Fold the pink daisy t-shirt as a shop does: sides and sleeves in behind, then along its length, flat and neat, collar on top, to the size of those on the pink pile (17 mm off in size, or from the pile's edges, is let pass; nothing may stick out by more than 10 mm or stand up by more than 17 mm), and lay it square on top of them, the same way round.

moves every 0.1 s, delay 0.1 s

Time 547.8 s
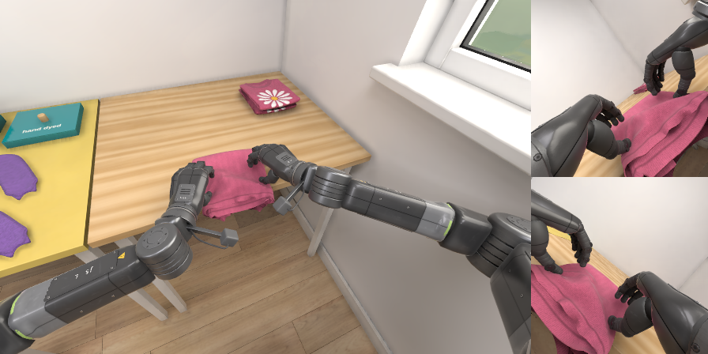C547 R498608358460582542447442562035t515521625i521571625m504571625r487571621l473573610e602583291 L467608344505573568499568427033t515478625i521430625m504430625r487429621l473427609e395599255

R500485499502501502500t500495500i500502500m500502500r500502500l500502500 L500485499502500500500t500505499i500497500m500497500r500497500l500497500
R500484498t500501500i500501500m500501500r500501500l500501500 L500484499t500498499i500501500m500501500r500501500l500501500
R500486498502501502500t500501499i500503500m500504500r500504500l500504500 L500485498502501500500t500500499i500496500m500496500r500496500l500495500
R500486498502501502500t500503499i500501500m500501500r500501500l500501500 L500485499502501500500t500497500i500499500m500499500r500499500l500498500e497493503
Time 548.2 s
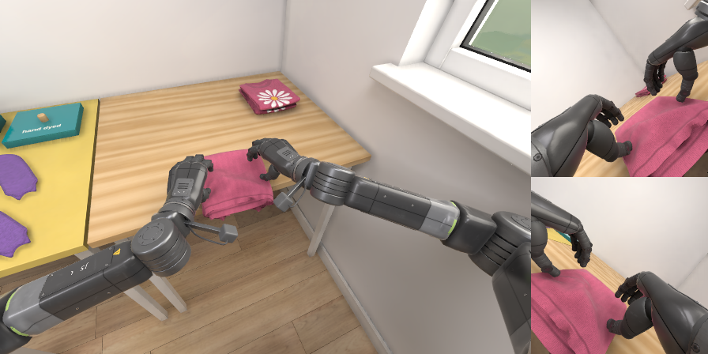C547 R498603357459580543449440562040t515517625i521572625m504572625r487573621l473575610e603583291 L467603344505572570499570428037t516481625i521429626m504429625r487428621l473426609e395598256

R500488498503501502500t500498499i500505500m500505500r500505500l500505499 L499487498503500500500t499503500i500494500m500494500r500494500l500494500e497494502
R500488497503501502500t500501500i500501500m500501500r500501500l500501499 L500488497504500500500t499499500i500499500m500499500r500499500l500499500
R501490495504501503500t500495500i500506500m500506500r500506500l500506500 L501491494504501500500t500505500i500495500m500495500r500495500l500495500
R502490492505501503500t500499500i500502500m500502500r500502500l500503500 L503491491505501500500t500502500i500498500m500497500r500498500l500497500
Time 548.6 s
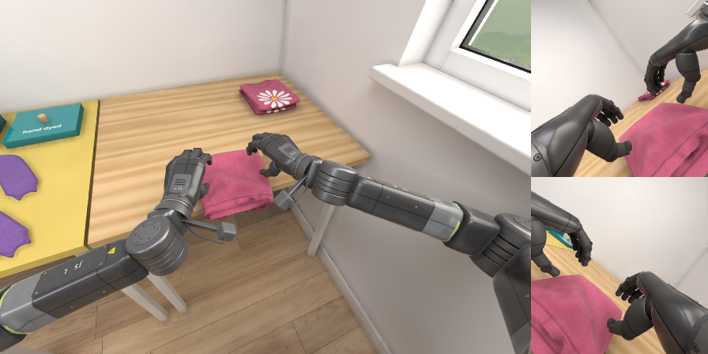C547 R498599357457577547451436560043t515518624i521576625m504576625r487577622l473578609e603583290 L467598344505569572499573431042t515481625i521425626m504424626r487424621l473422609e394596257

R503491488505501504500t500494500i500506500m500505500r500505500l500505500 L504490488506501500500t500505500i500495500m500495500r500495500l500496500
R504490486506501504500t500497500i500503500m500504500l500505500 L505490485507501500500i500496500m500496500r500496500l500494500
R505491484506502504500t500494500i500505500m500505500r500505500e507510487 L505491483507501500500t500505500i500496500m500496500r500496500l500496500
R505492484507502504500m500504500l500504500e507511487 L505492482507500500500i500497500m500497500r500497500l500495500
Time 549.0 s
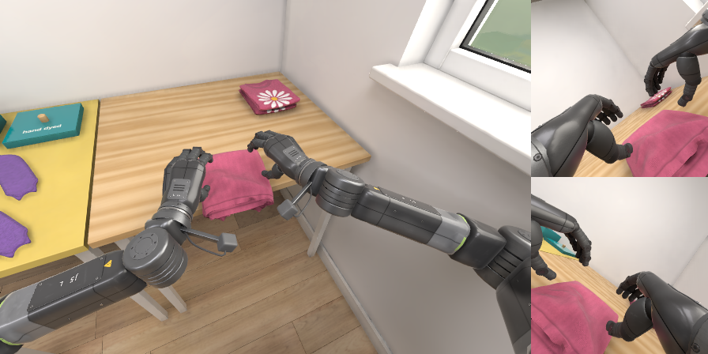C547 R499595353454571553456430556054t515513624i521581625m504582625r487582622l472586609e605587287 L469595339506563578498578437052t515486625i521419626m504419626r487419621l472415609e394598255

R505492484506502504500t500495500i500504500m500504500r500504500e506512486 L505493483507500500500t500505500i500496500m500497500r500496500l500498500
R505494485506502504500t500495500m500503500r500503500l500503499e505513485 L505494483506501500500t500504500i500498500m500496500l500497499
R505496486505502504500t500495500i500504500m500504500r500505500l501501500 L505496485506501500500t500505500i500495500m500495500r500495500
R505499486505502503500t500495500i500504500m500504500r500503500l500504499 L505499485505500500500t500505500r500497500l500496499
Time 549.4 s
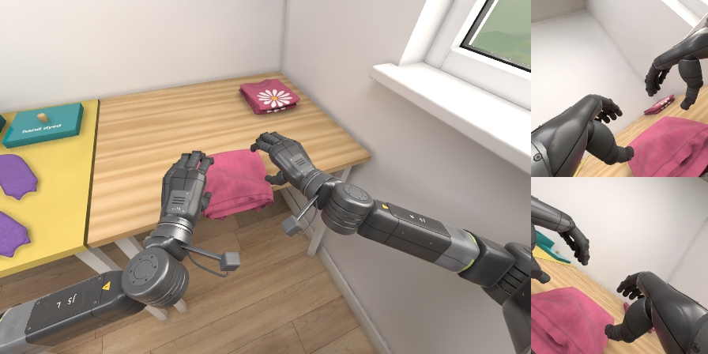C547 R501592348452564560461423551064t515507624i521586625m504586625r487586622l472589609e608591281 L471592333507556583497583444061t515492625i521416626m504415626r487415622l472411609e394600252

R504502486504501503500i500505500m500504500r500505500 L505502486505500500500t500505500i500494500m500495500r500495500l501499500
R504504487504501502500t500495500i500505500m500503500r500503500l500503499 L504504486505500500500t500506500i500495500l500497499e501506492
R504506488504501502500i500505500m500505500r500505500l500503499 L504506487505500500500t500505500i500494500m500495500r500494500l500496498
R504507488504502502500t500494500i500506500m500503500r500504500l500504498 L503507487504500500500t500507500i500494500r500495500l500495498
